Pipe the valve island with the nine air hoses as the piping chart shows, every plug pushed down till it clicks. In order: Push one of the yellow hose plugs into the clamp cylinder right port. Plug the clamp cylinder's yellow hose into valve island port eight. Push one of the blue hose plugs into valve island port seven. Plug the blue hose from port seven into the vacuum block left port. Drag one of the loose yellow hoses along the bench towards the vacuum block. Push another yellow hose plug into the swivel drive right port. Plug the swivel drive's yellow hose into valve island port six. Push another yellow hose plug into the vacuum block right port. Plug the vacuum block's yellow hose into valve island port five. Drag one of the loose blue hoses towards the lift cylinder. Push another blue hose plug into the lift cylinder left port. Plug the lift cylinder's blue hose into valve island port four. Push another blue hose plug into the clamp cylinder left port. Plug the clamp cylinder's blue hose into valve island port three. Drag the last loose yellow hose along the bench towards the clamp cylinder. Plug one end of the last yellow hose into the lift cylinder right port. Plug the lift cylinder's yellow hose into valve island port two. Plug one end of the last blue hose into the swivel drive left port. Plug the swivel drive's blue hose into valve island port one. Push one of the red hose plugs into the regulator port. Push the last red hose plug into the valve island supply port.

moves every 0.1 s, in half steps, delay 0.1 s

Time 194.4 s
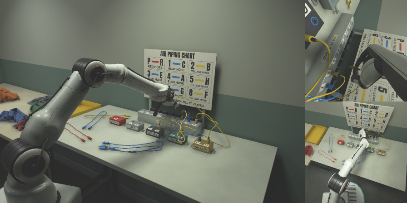C518 R540613586576547544450499587000t525551654i526578656m509564589r485561579l469559572e445539459

R498534501498496501500
R499516498t502515493i502487493
Rt502512494i502490494m500500499
R499502498500500503500t501509496i501493497r500501499
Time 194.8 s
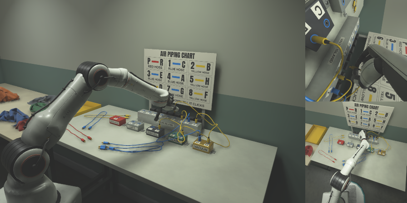C518 R540620587575548546448500585000t525551654i526578656m509564589r485561579l469559572e447543461

Rt501507496i501494497
Rt501507497
hold
hold
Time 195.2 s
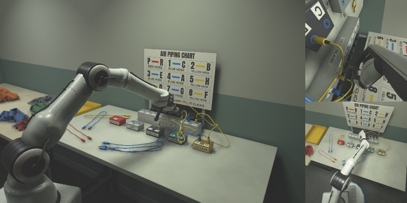C518 R540621587574549546448500585000t525551654i526579657m509564588r486562579l469559572e447543461

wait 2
R500510497503500500500
R503524497506500501500
R503528497t502509496m500500501r500500501
R502518499t501508497
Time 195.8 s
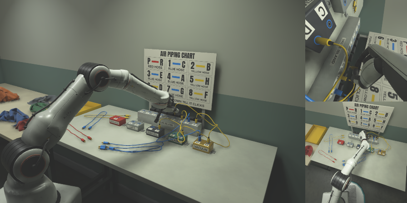C518 R540624587574549546448498585000t525551654i526579657m509564588r486562579l469559572e448544462

R499514498
R499514498
R499512498r500500499
R497508497
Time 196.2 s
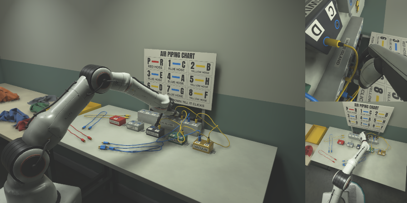C518 R541628587574548547448498585000t525551654i526579657m509564589r486561580l469559572e449546463

R497506497
Rt502509496i502492496
Rt502511495i502490495
Rt502512494i502488494
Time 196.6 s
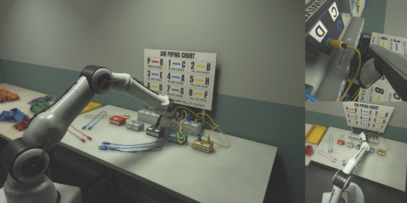C518 R541629587574548547448497585000t524552654i526579657m509564589r486561579l469559572e449546463

Rt503513493i502487493
Rt503515492i503486492
Rt503516492i503485492
hold
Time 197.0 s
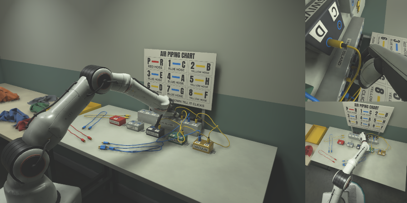C518 R541629587574548547448498585000t525552654i526579656m509564589r486561579l469559572e449547463

hold
hold
R499504498
R500510500
R500514500
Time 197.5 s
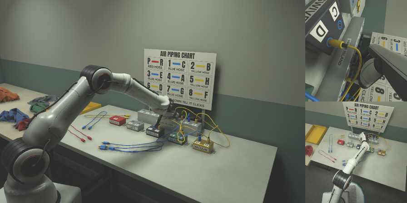C518 R541629587574548547448498585000t525552654i526579656m509564589r486561579l469559572e450547463

R499518498
R497518497
R496516495
R496514495
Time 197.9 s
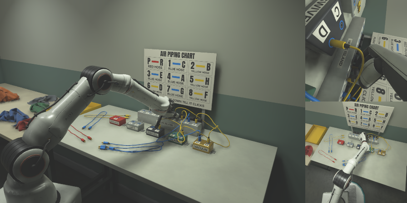C518 R541630587574548547448497585000t524552654i526579656m509564589r486561579l469559572e450547463

R496512495
R495512494
R495514494
R495516494
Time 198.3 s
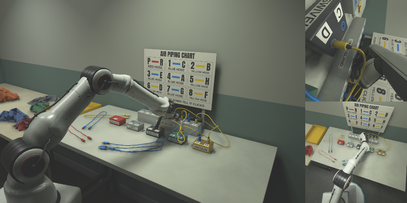C518 R540631587574548547448497585000t524552654i526579657m509564589r486561579l469559572e450547463

R496516495
hold
R496516495
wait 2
R497508497t503508496i502492496
R497500497t501500500i500499500
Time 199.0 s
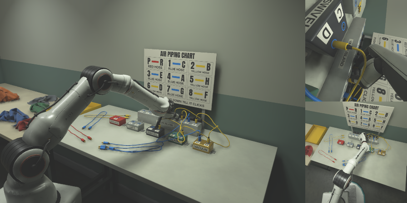C518 R540631587574548547448497585000t523552654i526579657m509564589r486561579l469559572e450547463

R497498497t500499500i500501500
Rt499498500i499502500
R497498497t500498500i500502500
R495496497t500497500i500502500
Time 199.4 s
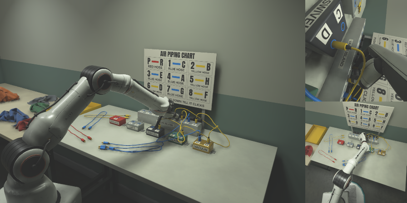C518 R540631587574548547448498585001t523550655i526581657m509564589r486561579l469559572e450547463

R489488493t501494500i499508499m500498506r500498505l501498505
R483482488t501496500i499507499m500497510l500498504
R474468485m500497511r500497509l501497508
R470462483m500500509r500499506l501499504
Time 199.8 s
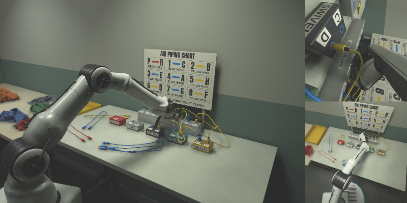C518 R538629586574548547448497585009t524545654i525588656m509562595r486560583l469557575e448545462

R474456485r500500505
R479462487m499501503r500500503l501500502
R488476492m499500502r500500503
Rr500500503l500500502
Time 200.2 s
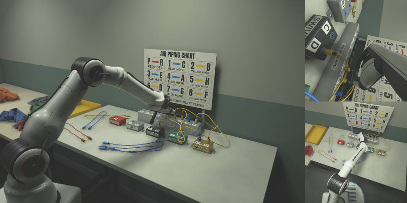C518 R533621582574548547448497585010t524544654i525589656m509562604r486558590l470556580e443538458

Rr500499502l500500503
Rr500499502
R499496498t500503500i500498500
R499488498t500502500
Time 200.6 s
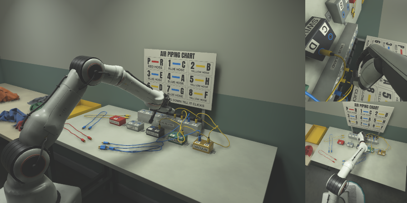C518 R533620582574548547448498585009t524545654i525589656m509561605r486557593l469556584e443537457

R497478497502500499500t501506498i501494498m500500498r500500497l501500498
R492476491503500503500t500499500i500499500m500501501r499500500l501500501
R482482481502502509500t501505498i501495498m500501499r500500499l500500499
R468494464502502519500t500499501i500499501m500501502r500500502l500500502
